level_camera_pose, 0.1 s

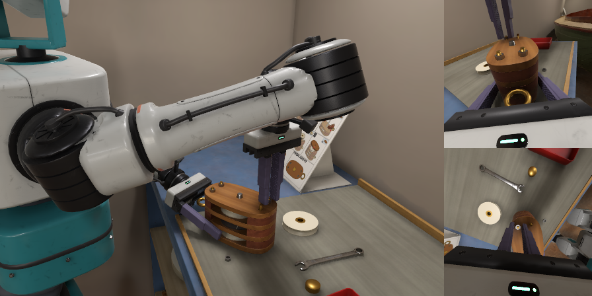R 113 417 731, 0 100 0, -82 0 -58, 22. L 24 519 773, 76 31 -57, -60 0 -80, 98. Base. Camera 552, 0 38 93, 100 -1 0
R528604433500600500418500442022 L506630443576531443440500420098 B500500500

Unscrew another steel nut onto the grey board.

R528604433500600500418500442004 L506630443577531444441500420088
